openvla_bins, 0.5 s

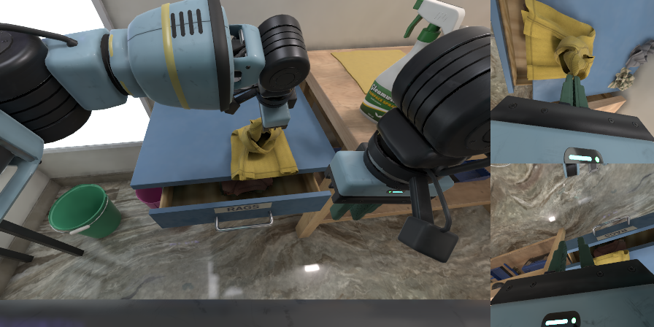R 163 77 305, 0 61 79, -100 -1 0, 22. L 54 -105 467, 3 21 98, -13 -97 21, 2. Base. Head 0 52. Camera 569, 0 -62 -79

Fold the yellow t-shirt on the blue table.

128 128 128 128 128 128 51 129 109 142 128 130 131 12 104 120 132 128 128
